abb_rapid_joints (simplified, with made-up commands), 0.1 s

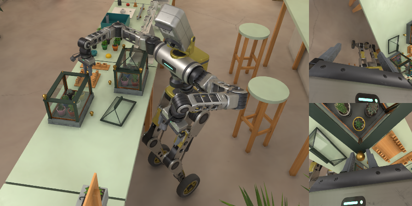R joints 83 81 -79 100 -90 95 7, 392 -440 205, 0 0 -100, 20 -98 0, 33. L joints -35 117 50 83 -54 99 -163, 420 374 383, 0 -26 -97, 0 -97 26, 110. Torso joints 400. Base. Camera 1031 1019 1315, -48 -58 -66, -79 61 4
T_ROB_R: MoveAbsJ [83.1,81.2,-78.6,100.3,-90.3,94.9,7.4], v10, fine, tool0;
T_ROB_R: g_MoveTo 33.1;
T_ROB_L: MoveAbsJ [-34.5,117.2,49.8,83.4,-54.2,99.4,-162.6], v10, fine, tool0;
T_ROB_L: g_MoveTo 110.0;
Set_torso [400.3];
Set_base [0.0,0.0,0.0];

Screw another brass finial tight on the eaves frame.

T_ROB_R: MoveAbsJ [82.1,81.3,-77.5,100.4,-90.5,94.9,-18.6], v50, fine, tool0;
T_ROB_L: MoveAbsJ [-34.6,117.1,49.7,83.5,-54.2,99.4,-162.6], v20, fine, tool0;
Set_base [-0.2,0.0,0.0];
